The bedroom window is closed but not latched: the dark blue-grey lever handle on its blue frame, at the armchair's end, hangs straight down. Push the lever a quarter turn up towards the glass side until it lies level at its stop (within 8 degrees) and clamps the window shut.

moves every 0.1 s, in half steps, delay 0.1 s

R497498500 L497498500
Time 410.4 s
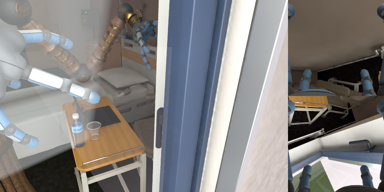C525 R454542347533564569591497460195t500390679i609500679m500609679r391500679e394593286 L525549480561552441438486423195t500610679i610500679m500390679r390500679e417593527

L488504486504504498500
L474516466508508497500
R496500499 L462526444512512492500
L453530430515516492500
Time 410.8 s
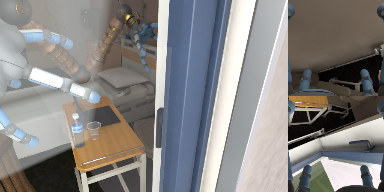C525 R454541348533564569591497460195t500390679i609500679m500609679r391500679e394592286 L522551475560554440434490425195t500610679i610500679m500390679r390500679e416594525

L447534422518518492500
L448536420518518492500
L451534420518518492500
L452534419519518493500
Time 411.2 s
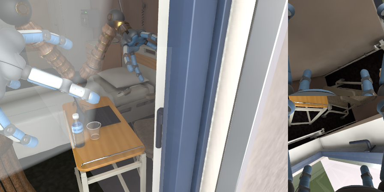C525 R454542347533564569592497460195t500390679i609500679m500609679r391500679e394593286 L511559458556558440425505434195t500610679i610500679m500390679r390500679e412601517

L452534419519518493500
L454532420517518494500
L455530419517520494500
L455532416518520492500
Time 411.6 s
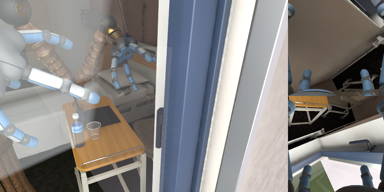C525 R454542347533564569592497460195t500390679i609500679m500609679r391500679e394593286 L501567440552563442418518447195t500610679i610500679m500390679r390500679e409606508

L455532416518518492500
L456530417517516494500
L458528416517518494500e508508467
L459528414518518492500
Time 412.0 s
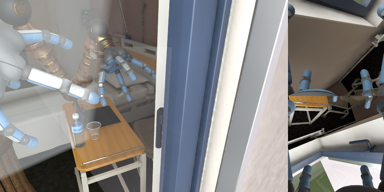C525 R454542347533564569591497460195t500390679i609500679m500609679r391500679e394593286 L493573423548567444413529459195t500610679i610500679m500390679r390500679e408609500

L459528414518518492500e530490500
L460526416518518492500e557466541
L460528416517518494500e573460536
L463528415515518492500
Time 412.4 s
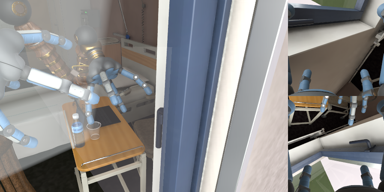C525 R454542347533564569591497460195t500390679i609500679m500609679r391500679e394593287 L484580404546572448411539476195t500610679i610500679m500390679r390500679e415607500

L468522425514516494500e563474487
R497498500 L474514442510512495500e564466498
L484508467506506497500e547472508
L491502489e520486505
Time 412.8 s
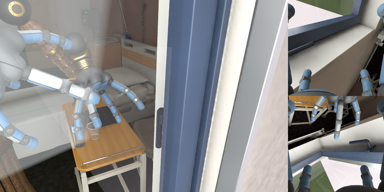C525 R454542347533564569591497460195t500390679i609500679m500609679r391500679e394593286 L477586387544576451411546491195t500610679i610500679m500390679r390500679e430600500

Le502498504
L499498504497502500500
hold
hold
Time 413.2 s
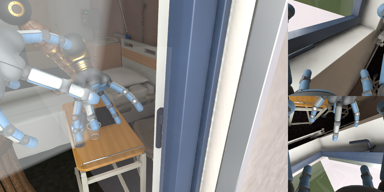C525 R454542347533564569591497460195t500390679i609500679m500609679r391500679e394593287 L476586386544575451411546492195t500610679i610500679m500390679r390500679e432598500

L514506494
L537518480499500499500
L556530465494500497500e505502491
L570540455493502496500e503504484
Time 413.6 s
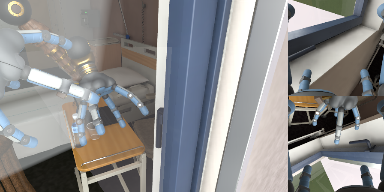C525 R454542347533564569591497460195t500390679i609500679m500609679r391500679e394593287 L482589382544575450412546492195t500610679i610500679m500390679r390500679e433598500

L566546454e505504483
L553546459496500496500
L538542464
L525536472
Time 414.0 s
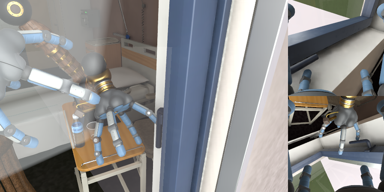C525 R454542347533564569591497460195t500390679i609500679m500609679r391500679e394593286 L496599372544573447412547491195t500610679i610500679m500390679r390500679e435598496

L510526477
L498518479
L485514481499504499500
L477514487500510497500
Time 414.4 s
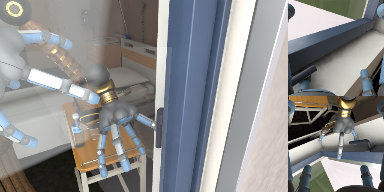C525 R454542347533564569591497460195t500390679i609500679m500609679r391500679e394593286 L498604367545572447412547491195t500610679i610500679m500390679r390500679e435599493

L465516488501514496500e485508502
L452516478503518494500m503506503e486508501
L443506473502520491500m504510505e496504502
L440492470504520490500m505511505e507498498
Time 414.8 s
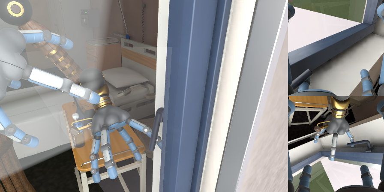C525 R454542347533564569592497460195t500390679i609500679m500609679r391500679e394593287 L492607364543571443414550498195t500610679i610500679m497383675r390500679e432601494

L443476473504518490500m505510504
R499498501 L451462477504518490500m505509503
L461452481504518490500m506507502
L471444487504518490500m506504501e542474492
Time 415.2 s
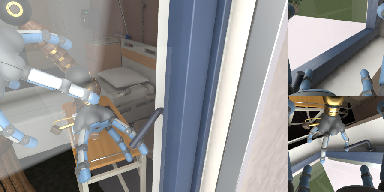C525 R454542347533564569591497460195t500390679i609500679m500609679r391500679e394593286 L480602358540568439418557510195t500610679i610500679m498394680r390500679e434600493

L478442494504516490500m506500500
L486446498502512491500m506497499
L493454499501508493500m505495498
L497464500m504493498
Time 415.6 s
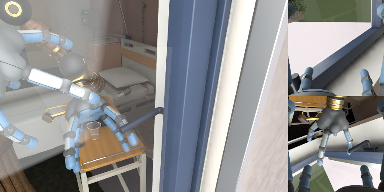C525 R454542347533564569591497460195t500390679i609500679m500609679r391500679e394593286 L477591356538567436422561517193t500610679i610500679m502397681r390500679e441595492

L499478501m501494498
L499486501m501492497
Lm502488495
Lm503486495
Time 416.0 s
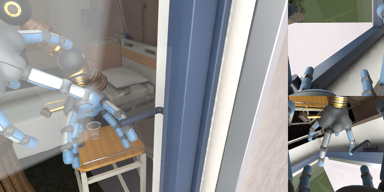C525 R454542347533564569591497460195t500390679i609500679m500609679r391500679e394593286 L477588356538567436423561518190t500610679i610500679m500400682r390500679e445592491

Lm503484494
L495504509m503483493
L491524516501500499500m504483492e475516515
L479534535506500500500m502486493e463522529
L464534554507500501500m499498499
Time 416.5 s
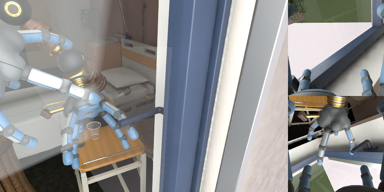C525 R454542347533564569591497460195t500390679i609500679m500609679r391500679e394592286 L476590357538567437423561519195t500610679i610500679m502386677r390500679e442594493

L457524566507500504500m498506503
L453514570509500505500m498508504
L456508563509500505500m498506503e478498542
L467504548509500505500e484498529
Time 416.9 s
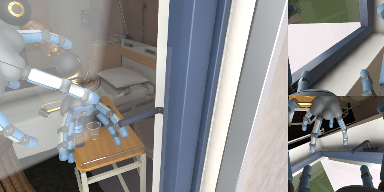C525 R454542347533564569592497460195t500390679i609500679m500609679r391500679e394593286 L467596371536571440422558522195t500610679i610500679m501387677r390500679e433596503

L480500531e495496514
Lm500501500
L497500503
hold
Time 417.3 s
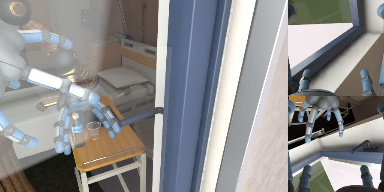C525 R454542347533564569591497460195t500390679i609500679m500609679r391500679e394593286 L463597378535574442421556524195t500610679i610500679m500390679r390500679e431596508

hold
hold
hold
L496498504
hold
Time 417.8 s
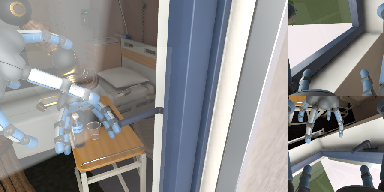C525 R454542347533564569591497460195t500390679i609500679m500609679r391500679e394593286 L463597377535574443420556524195t500610679i610500679m500390679r390500679e431596508

hold
hold
hold
hold
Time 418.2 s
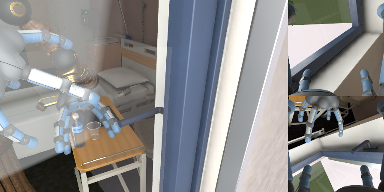C525 R454542347533564569591497460195t500390679i609500679m500609679r391500679e394593286 L463597378535574443420556524195t500610679i610500679m500390679r390500679e431596508

hold
hold
hold
hold
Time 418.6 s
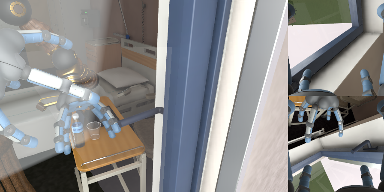C525 R454542347533564569591497460195t500390679i609500679m500609679r391500679e394593286 L463597378535574443420556524195t500610679i610500679m500390679r390500679e431596508

done
